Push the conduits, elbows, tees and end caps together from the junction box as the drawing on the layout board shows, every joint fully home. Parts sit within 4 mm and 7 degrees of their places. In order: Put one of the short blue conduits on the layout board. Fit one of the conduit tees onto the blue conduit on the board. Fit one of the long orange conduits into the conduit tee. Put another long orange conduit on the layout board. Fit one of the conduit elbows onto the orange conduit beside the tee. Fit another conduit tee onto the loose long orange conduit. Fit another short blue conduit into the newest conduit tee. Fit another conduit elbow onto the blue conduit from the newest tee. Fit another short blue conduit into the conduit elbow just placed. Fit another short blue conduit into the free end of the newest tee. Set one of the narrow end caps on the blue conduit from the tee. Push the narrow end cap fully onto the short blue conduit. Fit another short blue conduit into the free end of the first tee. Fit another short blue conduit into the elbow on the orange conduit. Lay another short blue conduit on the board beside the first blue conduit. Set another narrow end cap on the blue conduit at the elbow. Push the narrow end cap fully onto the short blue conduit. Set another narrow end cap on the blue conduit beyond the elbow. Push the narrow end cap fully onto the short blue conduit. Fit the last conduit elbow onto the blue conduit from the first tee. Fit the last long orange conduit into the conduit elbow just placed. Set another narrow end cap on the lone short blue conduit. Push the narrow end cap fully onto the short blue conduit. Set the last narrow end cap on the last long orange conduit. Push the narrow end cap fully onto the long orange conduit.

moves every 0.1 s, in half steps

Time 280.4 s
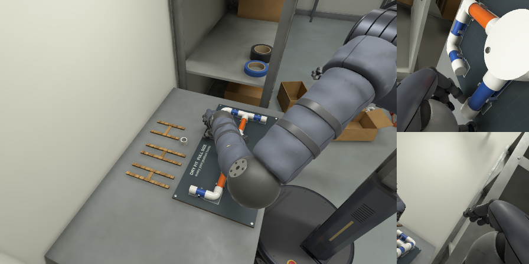C547 R619637437414550511450414507096t515488623i521606624m504606625r487607622l472604602e739598414 L509669409458589516463500407018t515476624i515430626m507457574r490460566l478461559e526593307

L480494499483500459500
L478494495485498459500e462466534
L480494497485498459500e484496525
L480496495483500455500e494516528
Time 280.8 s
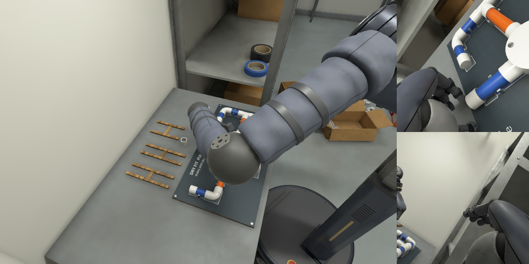C547 R619637437414550511450413507096t515488623i521606624m504606625r487607622l472604602e739598414 L505668408485599504464499407018t515476624i515430626m507457574r490460566l478461559e517585314

L479496489479500445500e495528542
L483496489480500443500
L495498492485500455500
L504500492490500471500
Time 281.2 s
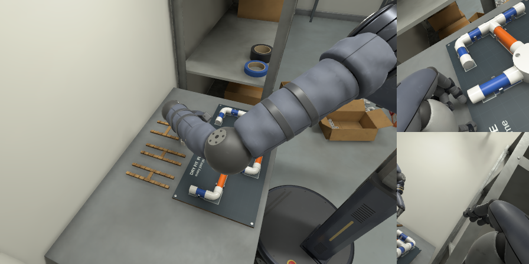C547 R619637437414550511450414507096t515488623i521606624m504606625r487607622l472604602e739598414 L503668405521597492464500407018t515476624i515430626m507457574r490460566l478461559e516590323

L512500493
L516500493
L519502491
L521502491
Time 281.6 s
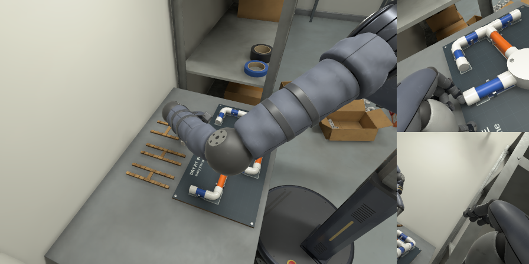C547 R619637437414550511450414507096t515488623i521606624m504606625r487607622l472604602e739598414 L506667404523597491464500407018t515476624i514430626m507457574r490460566l478461559e516590323

L525504492
L525504490498502498500
hold
hold
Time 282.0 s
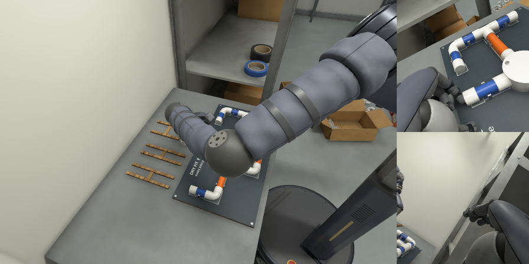C547 R618637437414550511450414507096t515488623i521606624m504606625r487607622l472604602e739598414 L508667403524597491464500407019t515476624i514429626m507456574r490460566l478461559e516590321

Li502502499
hold
hold
Li502502500
L514502495
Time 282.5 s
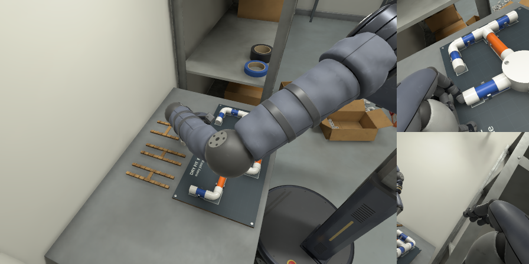C547 R618637437414550511450414507096t515488623i521606624m504606625r487607622l472604602e739598414 L508668403524597491464500407019t515476624i514429625m507456574r490460566l478461559e516590321

L520502493i502503500
L523502491
L521504491
hold
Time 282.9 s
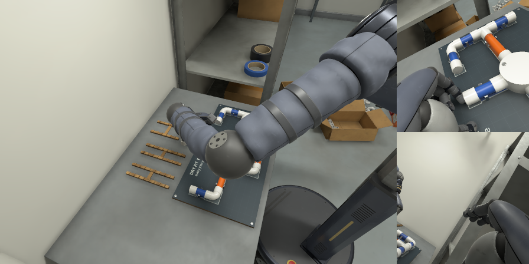C547 R618637437414550511450414507096t515488623i521606624m504606625r487607622l472604602e739598414 L509668402523597491465500406018t515476624i514429625m507456574r490460566l478461559e517589320

Li503503500
hold
L512502497i503503501
L504502498
L498502502i503504500
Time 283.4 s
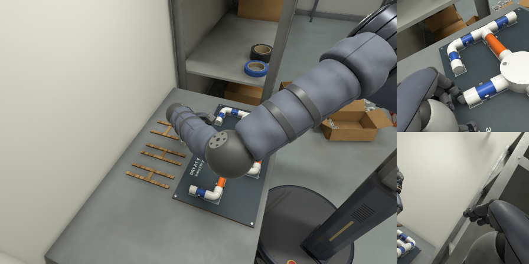C547 R619637437414550511450414507096t515488623i521606624m504606625r487607622l472604602e739598414 L509668403524597491464500407018t515476624i516430626m507456574r490460566l478461559e517589320

L492500503i502503500
L490494503
L494480502
L488460501498494496500t500503500i498495499
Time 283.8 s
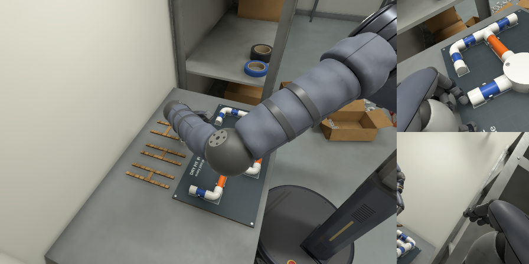C547 R619637437414550511450413507096t515488623i521606624m504606625r487607622l472604602e739598414 L507665403525596490464500407017t515477624i517433626m507456574r490460566l478461559e516590321

L470438496497480488500i498494499
L450438491494464476500t500503500i498495500
L437462488494452468500
L429490485496446462500
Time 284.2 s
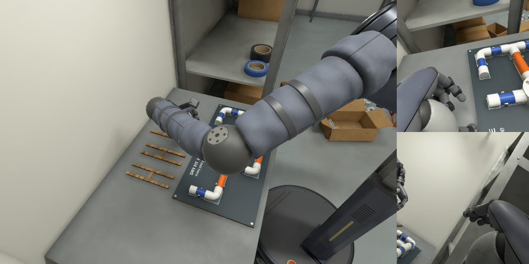C547 R619637437414550511450413507096t515488623i521606624m504606625r487607622l472604602e739598414 L497654401544590497492501400023t515480624i515427626m507456574r490460566l478461559e514585320

L425510485499444460500
L435524486502452466500
L455532489504466476500
L476530494501480488500
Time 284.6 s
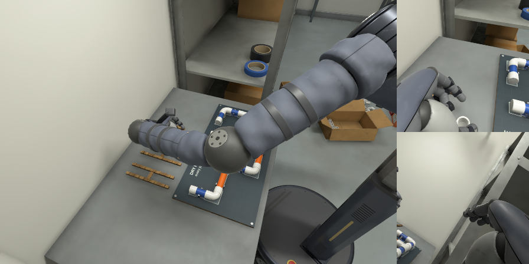C547 R619637437414550511450414507096t515488623i521606624m504606625r487607622l472604602e739598414 L485659399562577515523500403023t515480624i515427626m507456574r490460566l478461559e516591324

L492516497500492496500e499504508
L498504500500498500500
hold
hold
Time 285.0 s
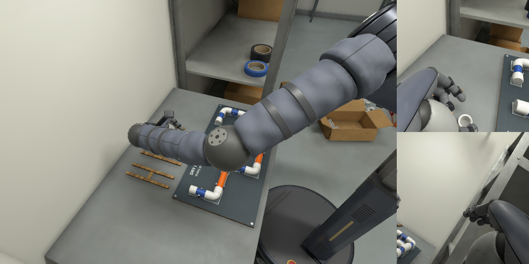C547 R619637437414550511450413507096t515488623i521606624m504606625r487607622l472604602e739598414 L485660399562577516525500403023t515480624i515427626m507456574r490460566l478461559e516592326

L500522500
L500544498
L502548500
L500540502
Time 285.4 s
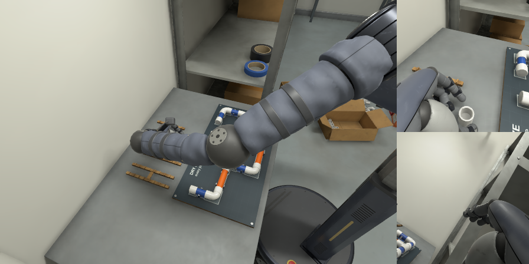C547 R619637437414550511450413507096t515488623i521606624m504606625r487607622l472604602e739598414 L485668399562577516525500403023t515480624i515427626m507456574r490460566l478461559e517596330

L500528500
L500518500
hold
L500502500
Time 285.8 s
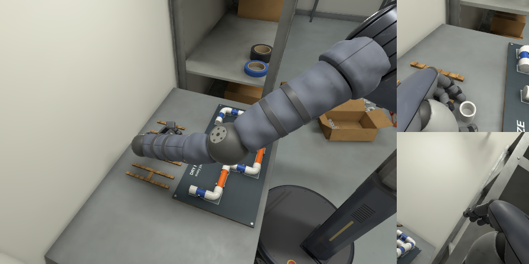C547 R619637437414550511450413507096t515488623i521606624m504606625r487607622l472604602e739598414 L485671399562577516525500403023t515480624i515427626m507456574r490460566l478461559e518598334

hold
Lt500495500i500506500
hold
Lt500495500i500506500
Lt500496500i500506500
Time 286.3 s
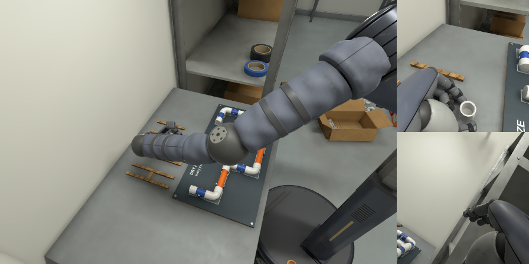C547 R619637437414550511450413507096t515488623i521606624m504606625r487607622l472604602e739598414 L485671399562577516525500403015t515475624i515433626m507456574r490460566l478461559e518598334

Lt500496500i500506500
Lt500496500i501506500
Lt500498499i500505498
Lt501491498i502511497m500500498r500500498l501500499
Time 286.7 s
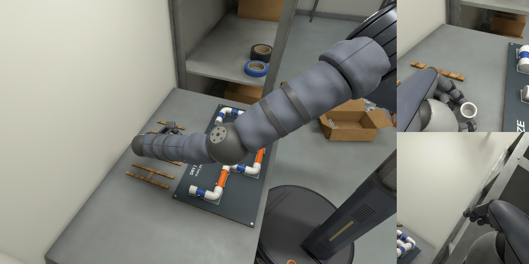C547 R619637437414550511450413507096t515488623i521606624m504606625r487607622l472604602e739598414 L485671399562577516525500403012t515474624i515437626m507456574r490460566l478461559e518598334

Lt501484495i502516494m500500497r500500497l501500497
Lt502482495m500500497
Lt502481495i503516495m500500497r500500497l501500497
Lm500500497r500500497
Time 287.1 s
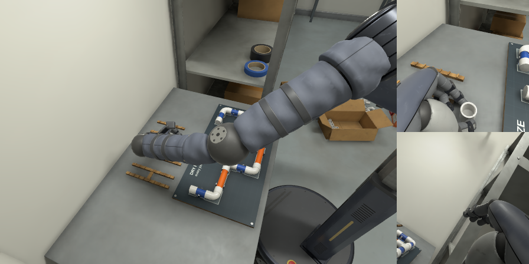C547 R619637437414550511450413507096t515488623i521606624m504606625r487607622l472604602e739598414 L485671399562577516525500403010t515472624i516438626m507456570r490460562l479461556e518598334

Lm500500497l500500498
Lt501483495i502518494m500500497r500500497l500500498
hold
L500492500m500500497r500499497l500499498
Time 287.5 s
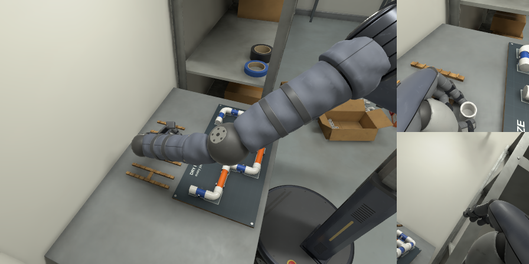C547 R619637437414550511450413507096t515488623i521606624m504606625r487607622l472604602e739598414 L485671399562577516525500403010t515472624i515437626m507456567r490460559l479460553e518598334

L500478500
L502456500500502502500m500500497r500499498l500499498
L508432499500504504500
L524416500497516512500
